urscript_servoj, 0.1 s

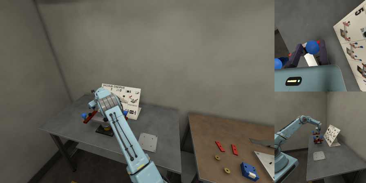R joints 2 59 -12 57 -121 -42 -48, 846 -49 176, 61 21 -77, 35 -94 2, 50. Torso joints 583. Base. Camera 11 129 746, 68 -54 -50, -62 -79 0
servoj([0.0428, 1.0254, -0.2131, 0.9917, -2.1154, -0.7309, -0.8363])
rq_move(78)
set_torso([0.583])
set_base([0.000, 0.000, 0.0000])

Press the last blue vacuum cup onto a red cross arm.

servoj([0.0429, 1.0060, -0.2257, 0.9810, -2.1200, -0.7655, -0.8044])
set_base([0.000, 0.000, 0.0001])
